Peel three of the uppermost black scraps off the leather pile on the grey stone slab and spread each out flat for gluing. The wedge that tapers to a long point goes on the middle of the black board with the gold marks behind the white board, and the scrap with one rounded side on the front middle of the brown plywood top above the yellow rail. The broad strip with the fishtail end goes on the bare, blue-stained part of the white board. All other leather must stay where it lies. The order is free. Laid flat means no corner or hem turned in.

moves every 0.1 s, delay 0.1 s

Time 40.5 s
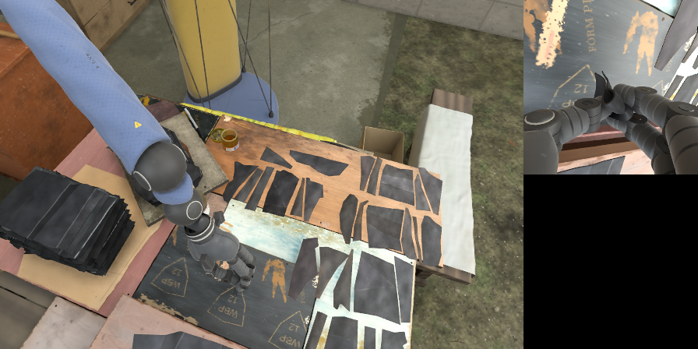C558 R489710308536589471592461492000t500492674i515511677m485506677e390588409

hold
R494505503499499497500
R488511505498498494500
R482514506499499496500
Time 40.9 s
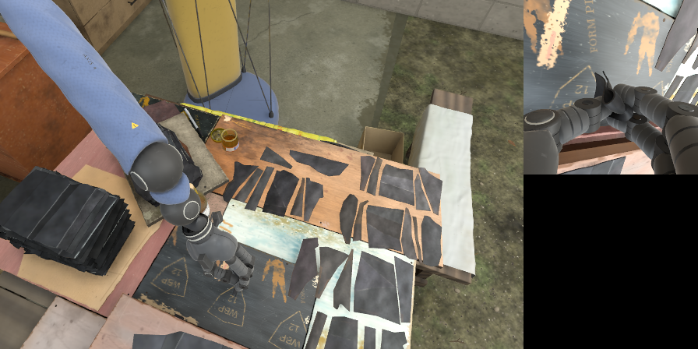C558 R487713308539587470590457494000t500492674i515511677m485506677e386590410

R483511506500500501500
R486509506501502507500
R486508506502503512500
R487506506503504514500
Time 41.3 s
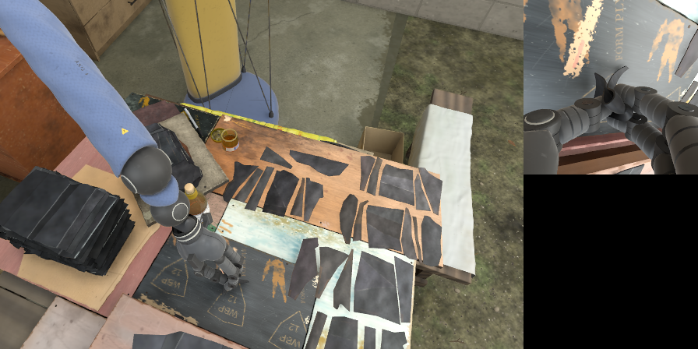C558 R480718310532590471593464492000t500492674i515511677m485506677e386591410

R487505505503504514500
R491502503
R497500503501501504500
hold
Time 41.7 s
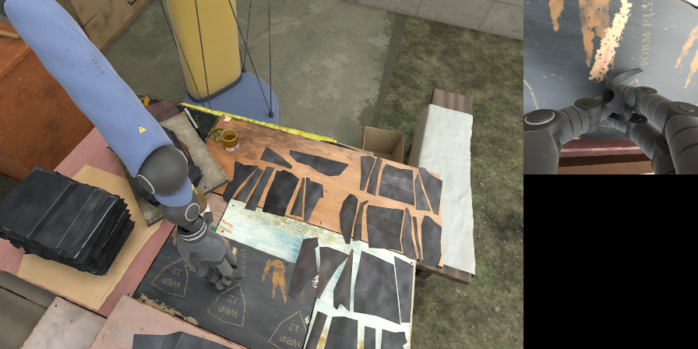C558 R476720311520594472596476488000t500492674i515511677m485506677e391589408

R501498501
hold
R501498501500500501500
R503498501498501504500
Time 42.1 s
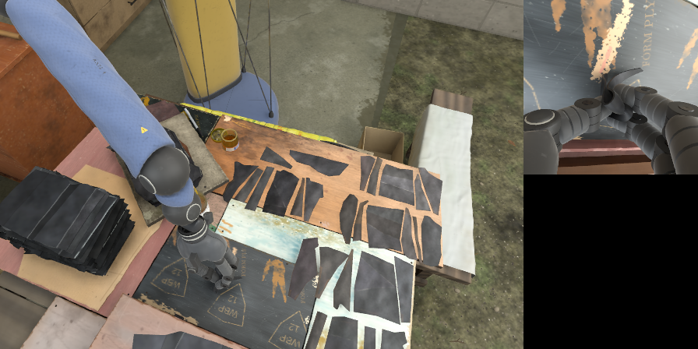C558 R476720311519594473597477487000t500492674i515511677m485506677e393589408

R507499500497502508500e527500495
R511501500497503511500e540501493
R512503498497504512500e548502493
R512506499497504512500e548508495
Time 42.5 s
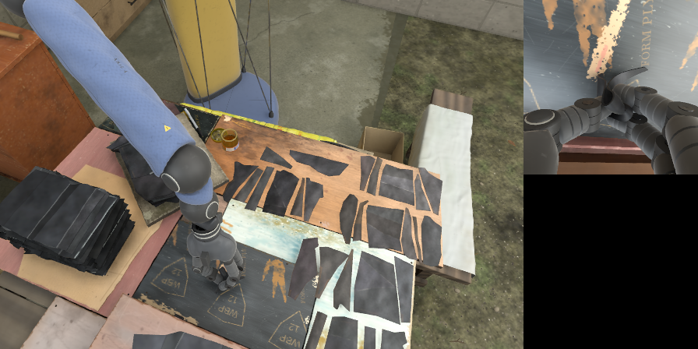C558 R480721311505595469598489485000t500492674i515511677m485506677e405588406

R509507499497503511500e544510497
R506507500499502508500
R505505500500502506500
R502503501m500495498
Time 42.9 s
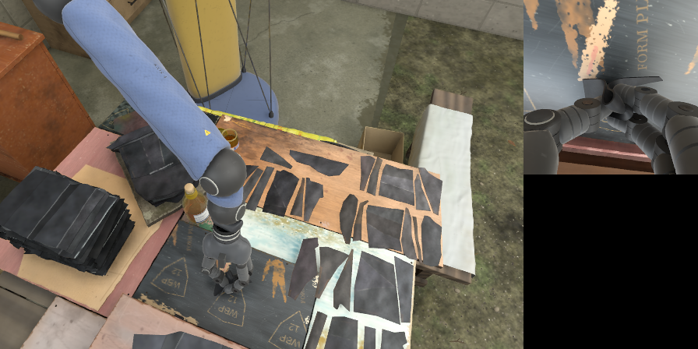C558 R482725310493594467598501481000t500492674i515511677m485506677e418590405

hold
hold
hold
Rt500504498m500496498
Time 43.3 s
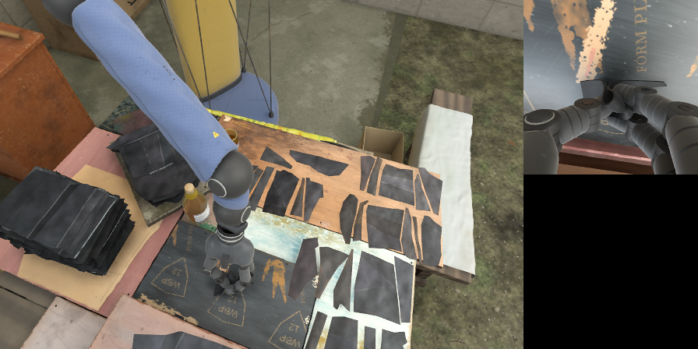C558 R482725310492594467598502481000t500492674i515511677m485506677e419591405

R501499502t500495500i500503500m500505500
Rt500478503i500519502m500522502
Rt500470503i500527502m500533502
Rt500469502i500528501m500530501
R500498501t500476499i500524500
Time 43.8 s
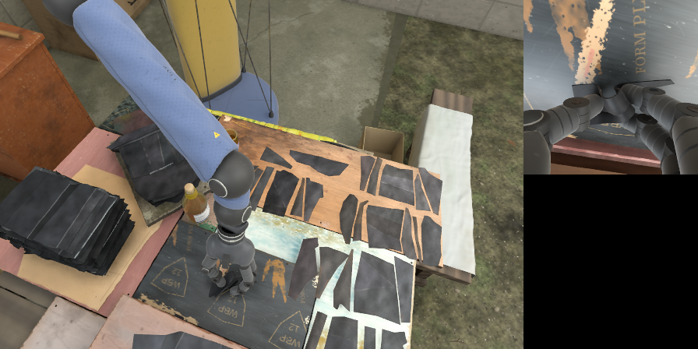C558 R482725310492594467598502481037t500469677i515528678m485529679e419591405

Rt500485498i500518499
Rt500498499i500513499
Rt500501500i500504500m500499500
Rt500507500i500494500m500495499
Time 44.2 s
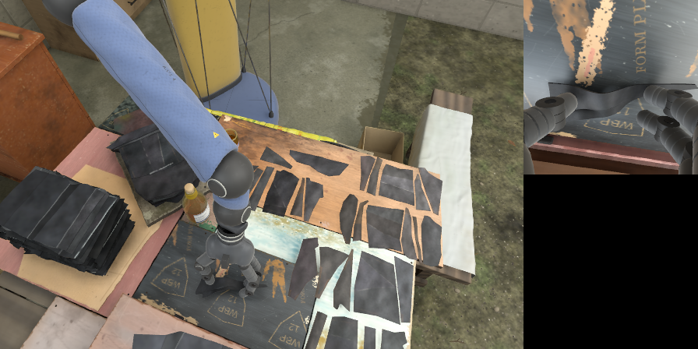C558 R482725310492594467598502481070t500452676i515548677m485542678e419591405

Rt500509500i500488500m500493499
Rt500510499i500487500m500492499
Rt500508499i500490499m500493499
Ri500493500m500495500
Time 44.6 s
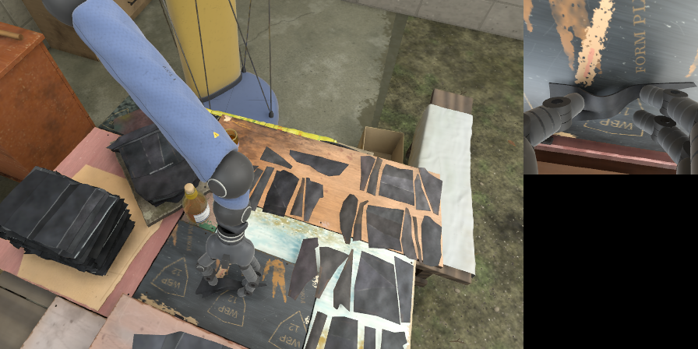C558 R483725310492594467598502481052t500462676i515538677m485534677e419591405

Rt500502500
hold
Rt500500501
R500501501499499498500t500499501m500500501
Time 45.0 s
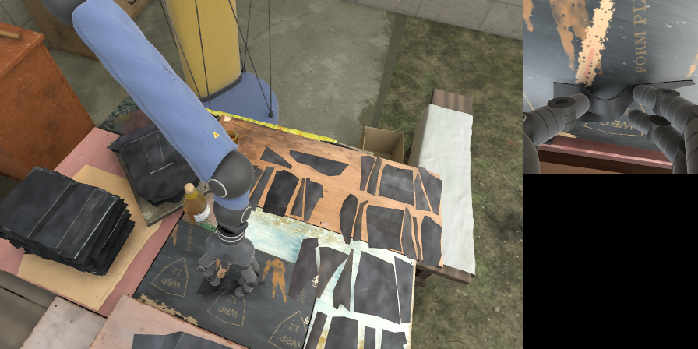C558 R482725310492594467598502481045t500465675i515533677m485531677e419591405

R499503501499498495500i500500501
Rt500495501i500505501m500505501
R498502502t500488501i500514502m500515501
Rt500483500i500519501m500521500
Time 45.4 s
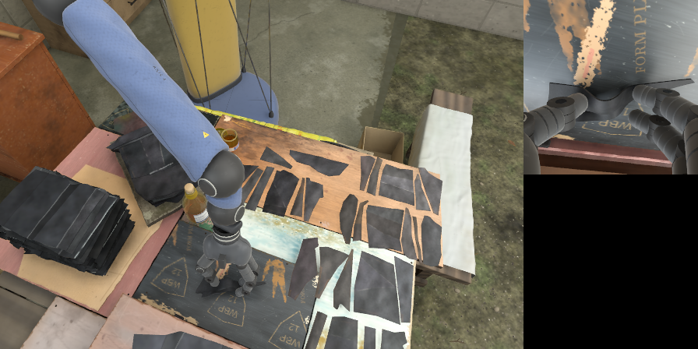C558 R482726310497594466598497482053t500459677i515533677m485536678e415591405

R501501502t500486500i500521501
Ri500521501
Ri500518500
R500501502i500515500m500502500
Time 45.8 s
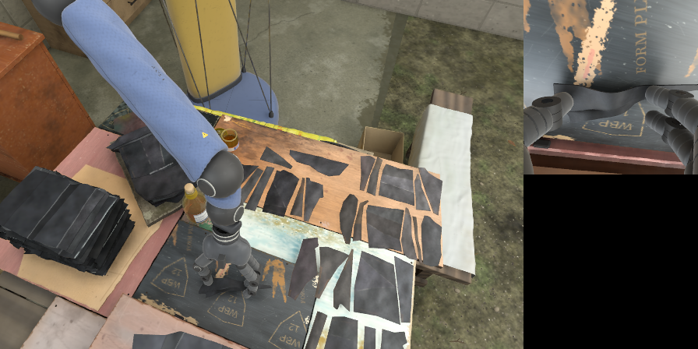C558 R482726310497594466598497482083t500446677i515551677m485552678e415591405

Ri500512500
hold
Ri500505501
R501500501i500502501
Ri500501501
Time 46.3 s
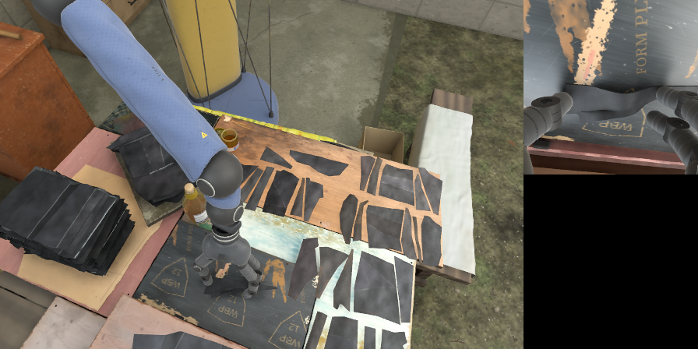C558 R482726310497594466598496482088t500446677i515559678m485553678e414591405

R501499501i500500501
R501492502500501505500i500499501
R501484501501503509500i500498501
R497480500501503509500i500496500
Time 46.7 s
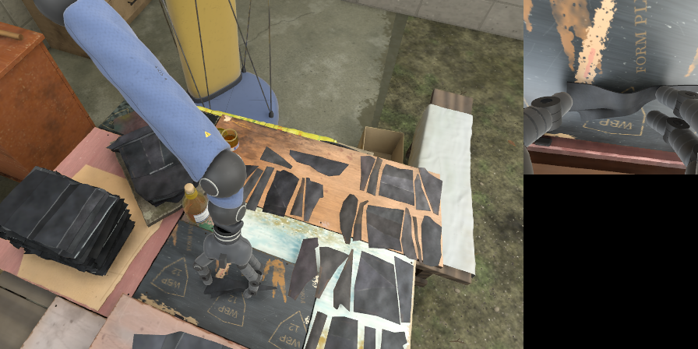C558 R483723310492594467598502481087t500446677i515558679m485553678e419590405

R488483498501503507500i500495500
R480491497
R480500496500501502500
R485507497
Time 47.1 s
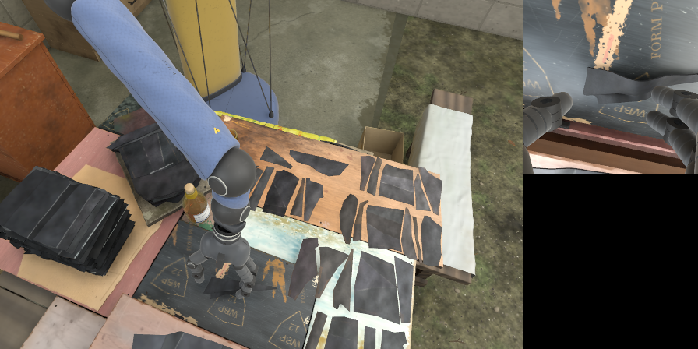C558 R475720308485594468597508478085t500446677i515554679m485553678e419589405

R495510500e509509501
R498510502
R498508502
R494504503
